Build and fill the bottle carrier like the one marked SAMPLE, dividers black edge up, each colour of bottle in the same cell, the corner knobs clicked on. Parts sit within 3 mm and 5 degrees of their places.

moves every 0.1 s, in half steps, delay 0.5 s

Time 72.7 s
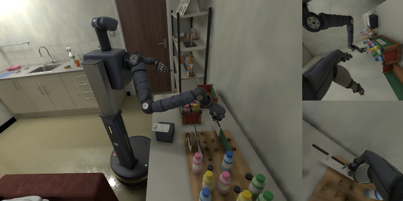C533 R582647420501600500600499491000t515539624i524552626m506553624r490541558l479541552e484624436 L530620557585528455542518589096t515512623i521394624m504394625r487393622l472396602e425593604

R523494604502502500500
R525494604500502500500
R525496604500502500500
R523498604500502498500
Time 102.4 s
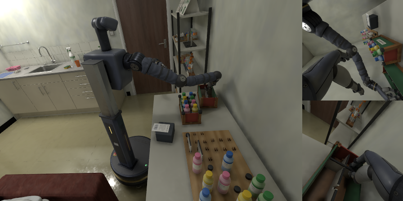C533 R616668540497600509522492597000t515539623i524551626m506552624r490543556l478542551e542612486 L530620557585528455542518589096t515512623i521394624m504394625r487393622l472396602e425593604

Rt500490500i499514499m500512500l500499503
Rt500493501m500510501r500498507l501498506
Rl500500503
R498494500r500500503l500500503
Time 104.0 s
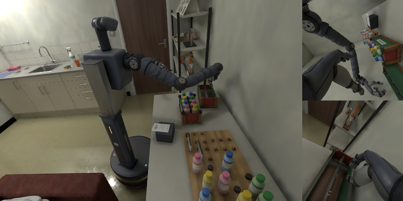C533 R610644523498600509526492596028t515525625i523569625m506568625r490540566l478540559e536607461 L530620556585528455542518589096t515512623i521394624m504394625r487393622l472396602e425593604

R455486400498518502500e443516457
R455490402497520504500 L500500500
R453494404499520504500
R450496405500522502500
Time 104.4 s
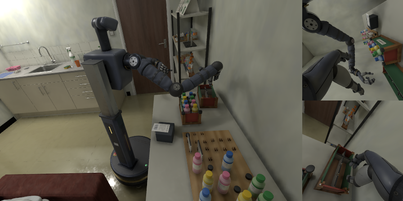C533 R604636506499600509534492594028t515525625i523569625m506568625r490540566l479539560e528610452 L530620557585528455542518589096t515512623i521394624m504394625r487393622l472396602e425593604

R450500405498524502500
R450504405498524502500
R448508407498526502500
R446510409497528504500
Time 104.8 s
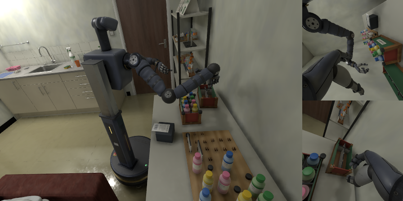C533 R593631482499600508548494588028t515525625i523569625m506568625r490540566l479539560e512616441 L530620556585528455542518589096t515512623i521394624m504394625r487393622l472396602e425593604

R445514411497530504500
R445518411498532502500
R445520413498532502500
R445524414496532501500
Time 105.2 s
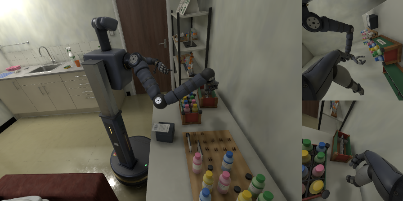C533 R584631463500600507561494579028t515525625i523569625m506568625r490540566l479539560e501619437 L530620556585528455542518589096t515512623i521394624m504394625r487393622l472396602e425593604

R445528414496534501500
R444532416498536502500
R444538420498536502500
R443542422496536501500
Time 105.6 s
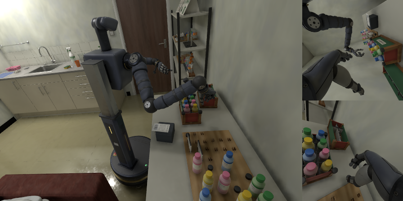C533 R570635440500600506580496560028t515525625i523569625m506568625r490540566l479539560e482622433 L530620556585528455542518589096t515512623i521394624m504394625r487393622l472396602e425593604

R445544425496536501500
R446548427498536502500
R448556431498536502500
R450560438498534502500
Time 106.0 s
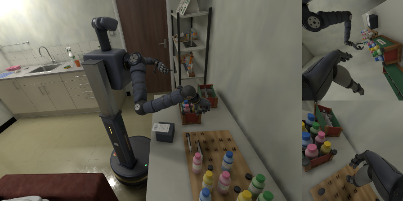C533 R560640424500600504591498541028t515525625i523569625m506568625r490540566l479539560e471624434 L530620556585528455542518589096t515512623i521394624m504394625r487393622l472396602e425593604

R464558453498526500500
R477548471498516500500e492518523
R490528488
R498510498
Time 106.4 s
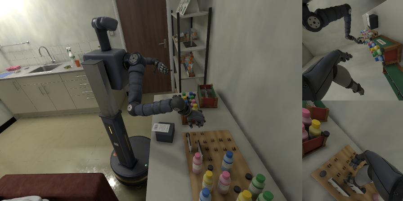C533 R547650407500600502599500514028t515525625i523569625m506568625r490540566l479539560e460626437 L530620556585528455542518589096t515512623i521394624m504394625r487393622l472396602e425593604

R500500500498500500500
hold
R500500500t500505500i501498501m500495500
R500514498t500506500i501497501
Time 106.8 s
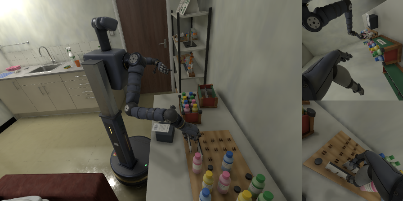C533 R539663396500600501600500493028t515525625i523569625m506568625r490540566l479539560e455630443 L530620556585528455542518589096t515512623i521394624m504394625r487393622l472396602e425593604

R499528496500502500500t500506500i500496501m500494500
R498530498t500505500i500494500m500494500
R498526500t500505500i500493500m500495500
R498516502t500505500i500493500m500494500
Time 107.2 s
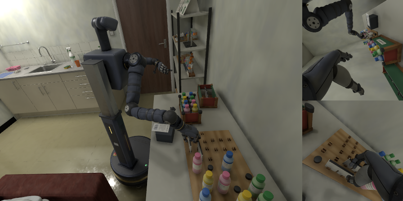C533 R539663395500600500600500493028t515525625i523569625m506568625r490540566l479539560e455631443 L530620556585528455542518589096t515512623i521394624m504394625r487393622l472396602e425593604

Rt500505500i500493500m500494500
R500500500t500505500i500493500m500494500
Rt500505500i500493500m500494500
Rt500502499i500497499m500498499
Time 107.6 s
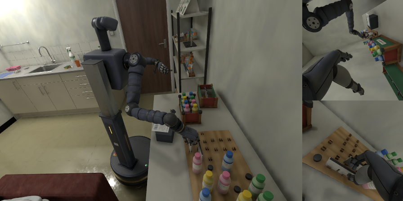C533 R539668395500600500600500492016t515532625i524565626m506562626r490540566l479539560e455632444 L530620556585528455542518589096t515512623i521394624m504394625r487393622l472396602e425593604

Rt502522491i497489495m499490494r500501499l500500499
Rt506540476i495480488m498481487r500500497l500500497
Rt509551463i493475484m498476483l501500497
Rt509549464r500500497
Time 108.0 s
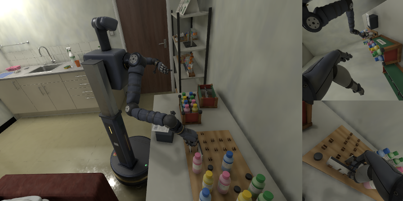C533 R539670395500600500600500492004t515537625i524556626m506555626r490540566l479539560e455632445 L530620556585528455542518589096t515512623i521394624m504394625r487393622l472396602e425593604

Rt509548466i495473485m497475483r500500497l501501497
R500494500
R500470500t508547466r500500497
R502442502r500500497l500500498
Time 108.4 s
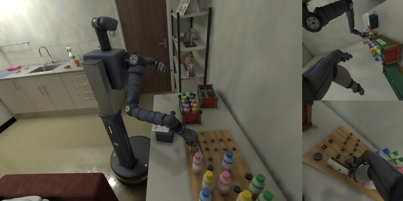C533 R539670395500600500600500492000t515539624i523553626m506553625r490540565l479539559e455632445 L530620556585528455542518589096t515512623i521394624m504394625r487393622l472396602e425593604

R509418506
R523404510500498500500r500501497l500500498e516476468
R543414520500496500500
R563436532500496500500
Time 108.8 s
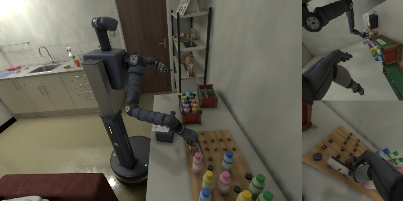C533 R539669395500600500600500492000t515540624i523553625m507553625r490540561l479540555e455632444 L530620556585528455542518589096t515512623i521394624m504394625r487393622l472396602e425593604

R580462541500494500500r499501499l500501499
R588484551500490500500
R589494555502488500500
R589494559500488500500r500502499l500501499
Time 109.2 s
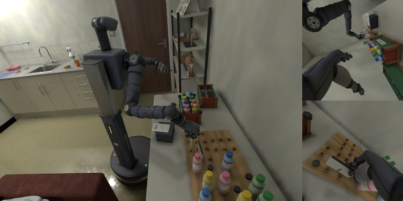C533 R542651397500600500600500493000t515540623i523554625m507553625r491540558l479540553e458627438 L530620556585528455542518589096t515512623i521394624m504394625r487393622l472396602e425593604

R584494562500486500500
R581494566500484498500
R579494570500484498500
R576494573500482498500e567496512
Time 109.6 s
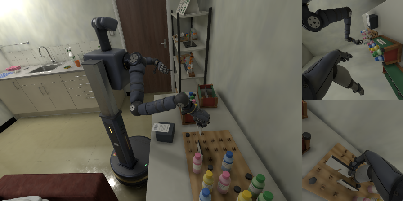C533 R560644407500600500600500499000t515540623i523554626m507553625r490541557l479541552e471625434 L530620556585528455542518589096t515512623i521394624m504394625r487393622l472396602e425593604

R571492576500478498500e566496516
R566492581500476498500
R562494585500474498500
R557494588502472498500
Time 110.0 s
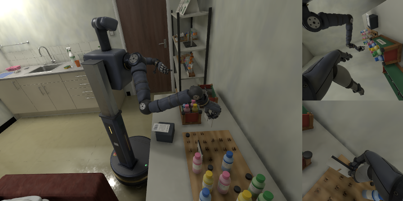C533 R577643419500600500600500509000t515540623i523554626m507553625r490543556l478542551e482623434 L530620556585528455542518589096t515512623i521394624m504394625r487393622l472396602e425593604

R550494591502472500500
R548494592500470500500
R543494596500468498500
R537494598502466498500
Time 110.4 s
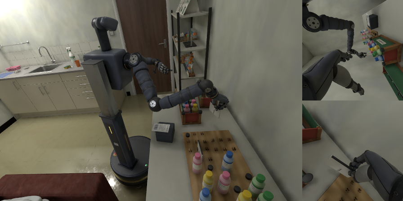C533 R594642438501600500596499527000t515540623i523554626m507553625r490543556l478542551e500621438 L530620556585528455542518589096t515512623i521394624m504394625r487393622l472396602e425593604

R531494597502464498500
R526494598500464498500
R521496597500464498500
R517496597502464498500
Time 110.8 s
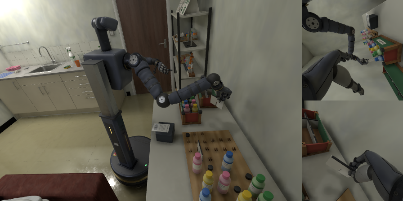C533 R606641459501600501588499548000t515540623i523554626m507553625r490543556l478542551e513618443 L530620556585528455542518589096t515512623i521394624m504394625r487393622l472396602e425593604

R511496596502464498500
R507498593502464498500
R505502593502464498500
R501504592502464498500
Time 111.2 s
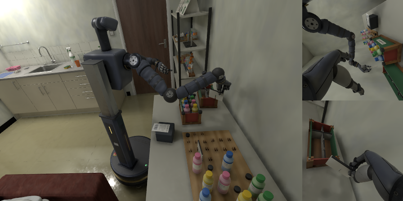C533 R612640481501600501571499570000t515540623i523554626m507553625r490543556l478542551e523614450 L530620556585528455542518589096t515512623i521394624m504394625r487393622l472396602e425593604

R498506589502464500500
R496510585502466500500
R495518570502472498500
R495524550502480498500e515494527
